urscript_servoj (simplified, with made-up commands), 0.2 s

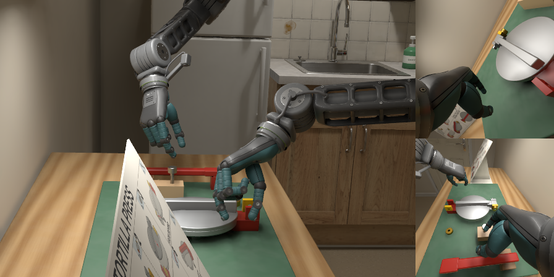R joints 0 58 -44 118 68 -48 -5, 272 -159 119, -43 17 -89, 65 75 -17, 25, tips 15 19 124, 15 74 125, 6 43 74, -10 41 66. L joints -37 17 -31 121 -50 -56 28, 273 172 87, 16 45 -88, -96 27 -4, 20, tips 15 -22 124, 15 -72 126, 7 -44 74, -10 -41 66. Torso joints 679. Base. Camera 742 1114 496, -38 -89 -25, -92 38 4
right: servoj([-0.0016, 1.0179, -0.7621, 2.0552, 1.1928, -0.8310, -0.0841])
right: rq_move(190)
right: set_thumb([0.015, 0.019, 0.124])
right: set_index([0.015, 0.074, 0.125])
right: set_middle([0.006, 0.043, 0.074])
right: set_ring([-0.010, 0.041, 0.066])
left: servoj([-0.6543, 0.2984, -0.5469, 2.1172, -0.8811, -0.9817, 0.4857])
left: rq_move(201)
left: set_thumb([0.015, -0.022, 0.124])
left: set_index([0.015, -0.072, 0.126])
left: set_middle([0.007, -0.044, 0.074])
left: set_ring([-0.010, -0.041, 0.066])
set_torso([0.679])
set_base([0.000, 0.000, 0.0000])

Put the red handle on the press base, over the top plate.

right: servoj([-0.0471, 1.0887, -0.7909, 2.0944, 1.2029, -0.7398, -0.3361])
right: set_index([0.015, 0.075, 0.125])
left: servoj([-0.6948, 0.2806, -0.5851, 2.0734, -1.1111, -1.0373, 0.5210])
left: rq_move(200)
left: set_index([0.015, -0.071, 0.126])
left: set_ring([-0.010, -0.040, 0.066])
